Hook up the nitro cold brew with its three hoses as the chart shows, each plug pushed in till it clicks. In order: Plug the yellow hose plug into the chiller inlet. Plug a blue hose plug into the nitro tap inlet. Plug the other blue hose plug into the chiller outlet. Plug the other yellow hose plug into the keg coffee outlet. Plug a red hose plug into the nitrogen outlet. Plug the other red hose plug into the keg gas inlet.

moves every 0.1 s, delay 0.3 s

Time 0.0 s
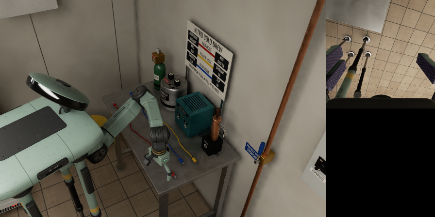C541 R500776463500600500567500426120e479736549

hold
B500502500
B501507499
B503514498
B505521496
B507527495
B508533495
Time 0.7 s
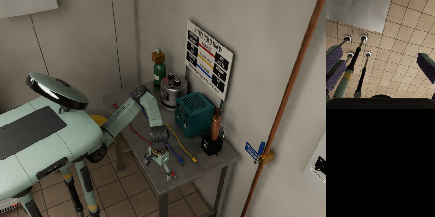C541 R499776464500600500567500426120e479736549

B508537494
B509541494
B509542493
B510542493
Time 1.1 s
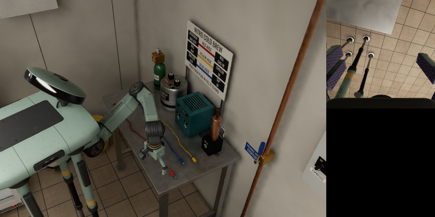C541 R494776473500600500566500425120e475736557

B509542493
B509541493
B508538494
B508533495
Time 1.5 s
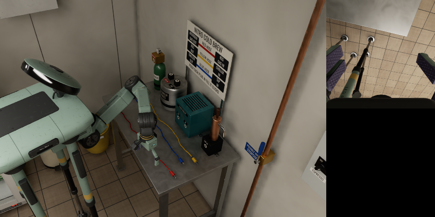C541 R484776488500600500565500424120e466736574

B507528496
B505522496
B503516497
B502508498
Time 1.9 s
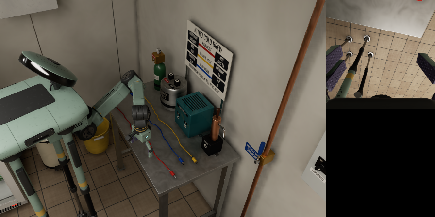C541 R478776498500600500564500423120e462736583

hold
hold
hold
hold
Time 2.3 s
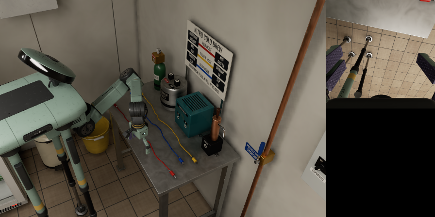C541 R476776502500600500563500422120e460736589

hold
hold
R502502499493491509460
R504503498486481518460
R509504497481473524460
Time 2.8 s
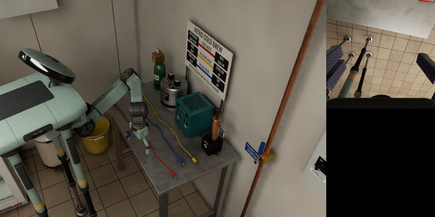C541 R476776502500600500563500422120e460736588

R510504495479470527460
R512504494478468528460
R514503494478467528460
R518502494478466528460
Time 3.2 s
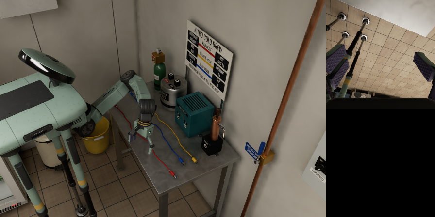C541 R478777501482597482579503438108e460744594

R520501493479467528460
R523501493479466529464e478542523
R524501494480466528500
R527501495481465528500
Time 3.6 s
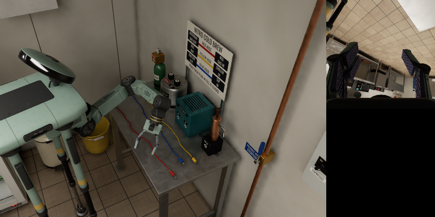C541 R483779499465574442594525475072e456762604

R530502496481465527500
R533502496480465526500
R533502497480465525500
R534503499480465524500
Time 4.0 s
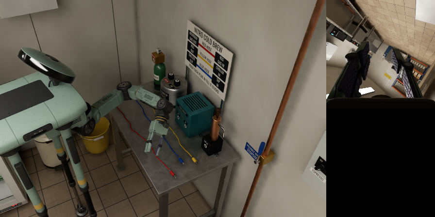C541 R493779496478540411580559507037e446778613

R535505500480465523500
R534506502479466522500
R532507503480467520500
R531508506482468519500
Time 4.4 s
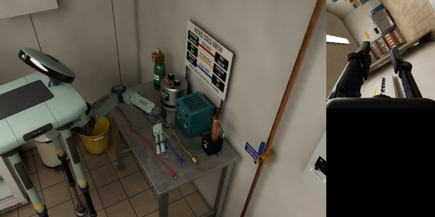C541 R507780495515512402546587518036e435788618

R529510507486470518500e517467495
R529513509490471518500e525463490
R527515509494472518500
R526515510498472518500
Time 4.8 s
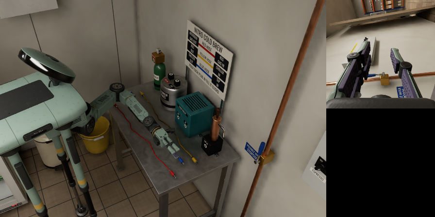C541 R521783496557497418512599504036e433784620

R523516511502473518500e535447470
R522516512505473519500e534441464
R520514512508474520500e531446461
R518513512509475523500e529463463
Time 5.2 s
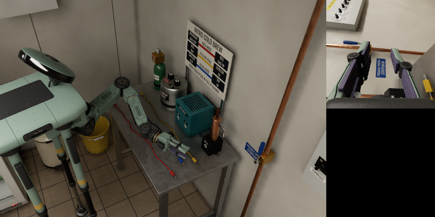C541 R534789501586510450484598492036e447763611

R515512512508477525500e528484466
R511513512507478527500e526494470
R508512511504480529500e523493469
R506510510500482531500
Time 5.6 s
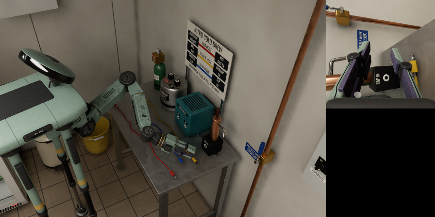C541 R541795506592535480463592491036e456750601

R505508509496485532500
R503508510492487533500
R502508509488489532500
R501508508485492530500
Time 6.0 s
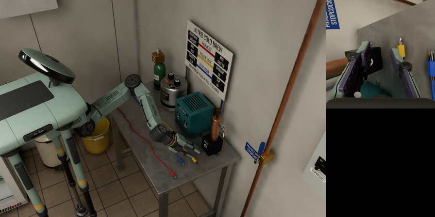C541 R545800512571570507433571480036e465748589

R500507508483495528500e509520495
R500506506484497523500
R500504505486497517500
R500503502492498509500
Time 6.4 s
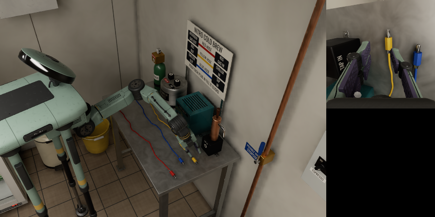C541 R546804515533594503414531460036e470753584

hold
R500500500500500500500
hold
R500502501
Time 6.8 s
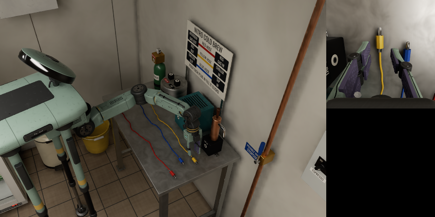C541 R546806518508599485412500453036e472760583

R501512500
R501523500
R502527501e500512503
R502524501e499509503
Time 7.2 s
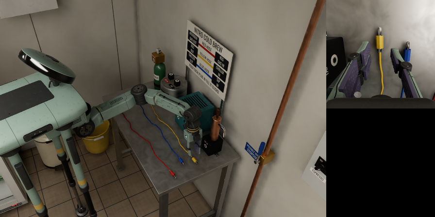C541 R546806518508599485412500453036e472761583

R501517501
R500513501
hold
R500502500
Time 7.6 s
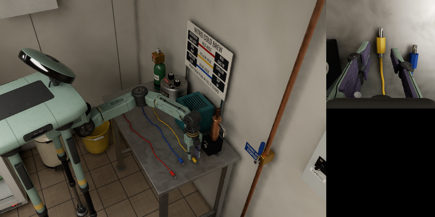C541 R547815518508599485412500453036e473765584

hold
hold
R500501500500500500472
hold
hold
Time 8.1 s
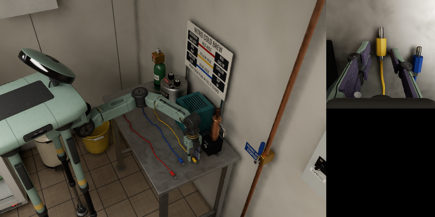C541 R547818518508599485412500453036e473767584

hold
hold
hold
hold
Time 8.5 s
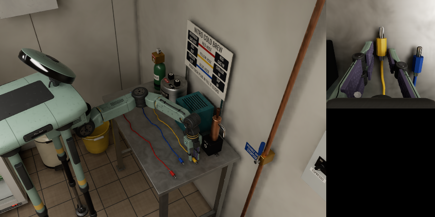C541 R547819518508599485412500453021e473766584

hold
hold
hold
R500483500500496500500
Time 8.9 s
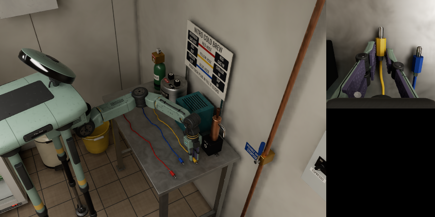C541 R547819518508599485412500453016e473767584

R500466500500490500500
R498453502500482499500e495471500
R496452504499476499500e493469502
R491453508499472499500e489469506
R485457512499472500500e486472509
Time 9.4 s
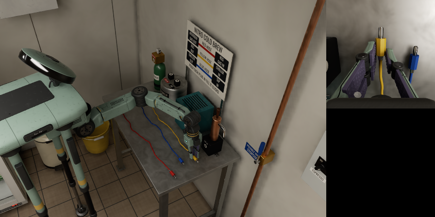C541 R547812518509599486415500448016e472764584

R477463518500471500500e480473516
R471471525500471500500e475476522
R468481530500471500500e470481527
R467489534500471500500e468486528
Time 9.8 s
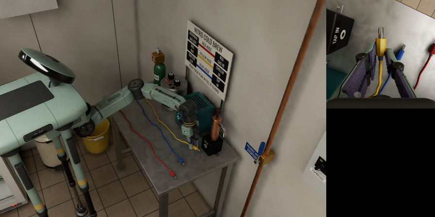C541 R543794521515598489439501421016e468751587

R469498537500471500500e466489528
R472506540499471500500e470501528
R478515542499472501500e475514527
R483522541500472501500
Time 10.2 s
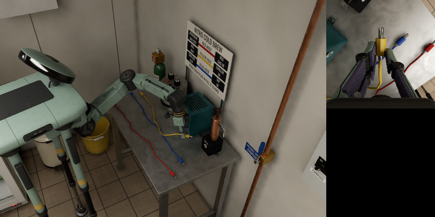C541 R531785532520598496476501403016e456743597

R490529537500472500500
R494533530500473500500
R501534520500480500500
R505528510500487500500
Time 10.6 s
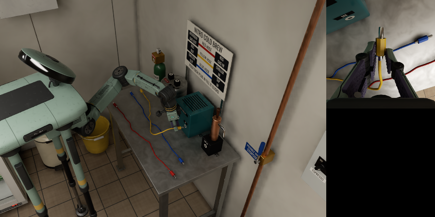C541 R521791551520598505521500402016e443747610

R504518504500493500500
hold
hold
hold
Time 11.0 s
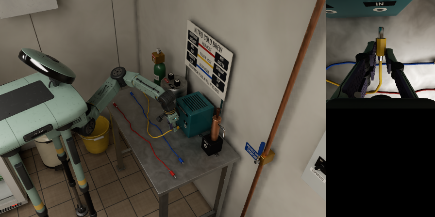C541 R521802558518598509544500410016e442751611

R507499503e502497498
R514499506
R514500506
R510500505
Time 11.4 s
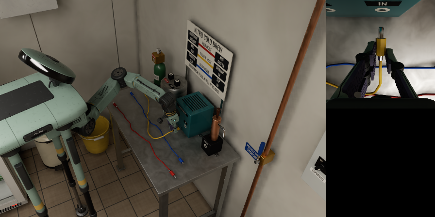C541 R521804558518598509546500411016e442751611

R506500503501500499500
R505499503
R506500503
R507500504
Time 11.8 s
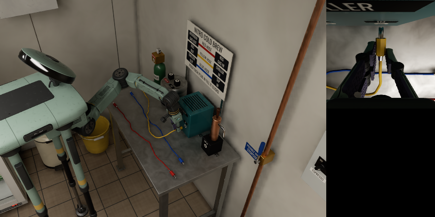C541 R526804560518598509546500411016e444751610

hold
hold
hold
hold
